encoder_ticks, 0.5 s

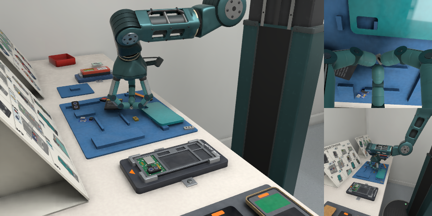R joints 17 7 83 -38 -103 -73, 362 -158 27, 1 0 -100, 62 78 0, 10, tips 0 -12 137, 12 7 137, -12 7 137. Torso joints 813. Base. Camera 807 496 369, -59 -70 -40, -76 65 0
2246,2132,2987,1615,877,1213,10,0,-12,137,12,7,137,-12,7,137,813,0,0,2048

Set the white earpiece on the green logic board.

2023,2167,2976,1607,904,1143,0,0,-10,135,7,4,133,-7,4,133,814,0,0,2048
